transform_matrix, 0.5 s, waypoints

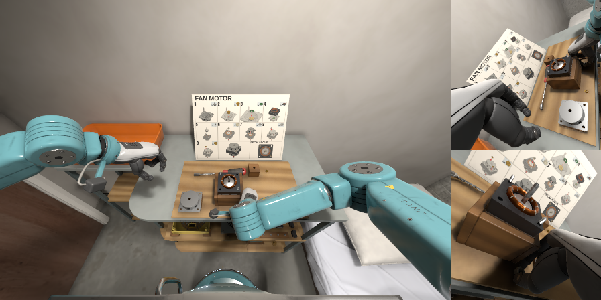R 362 -73 24, 0 0 -100, 93 -38 0, 2, tips 15 35 124, 16 59 125, 7 44 71. L 398 207 202, 0 0 -100, -77 64 0, 12, tips 15 -27 125, 15 -66 126, 6 -43 74. Base. Head 0 47. Camera 143 0 575, 68 0 -73, 0 -100 0
right matrix: 0.379 0.926 0.000 0.362 0.926 -0.379 0.003 -0.073 0.003 -0.002 -1.000 0.024; gripper: 0.002; thumb: 0.015 0.035 0.124; index: 0.016 0.059 0.125; middle: 0.007 0.044 0.071
left matrix: -0.641 -0.768 -0.002 0.398 -0.768 0.641 -0.003 0.207 0.004 0.000 -1.000 0.202; gripper: 0.012; thumb: 0.015 -0.027 0.125; index: 0.015 -0.066 0.126; middle: 0.006 -0.043 0.074
base: 0.000 0.000 0.000
head: 0.000 0.823

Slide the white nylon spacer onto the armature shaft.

right matrix: 0.379 0.926 0.000 0.362 0.926 -0.379 0.003 -0.073 0.003 -0.001 -1.000 0.034; gripper: 0.000; thumb: 0.016 0.044 0.121; index: 0.017 0.050 0.122; middle: 0.007 0.044 0.066
left gripper: 0.013
head: 0.002 0.824
